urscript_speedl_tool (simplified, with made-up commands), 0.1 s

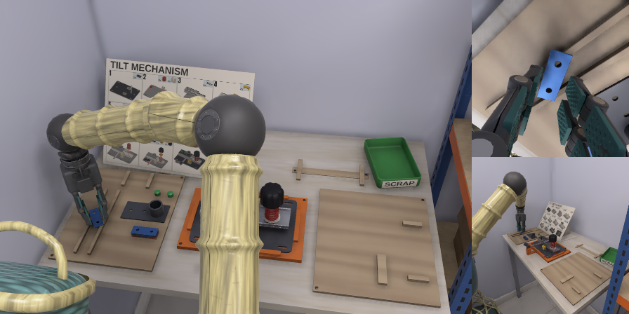R -390 924 856, 7 99 -13, 91 -1 42, 30. Camera 967, -3 66 75, 100 4 0

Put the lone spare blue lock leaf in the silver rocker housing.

speedl(in_tool([0.005, -0.003, 0.035, 0.00, 0.00, 0.00]), a=5)
rq_move(187)
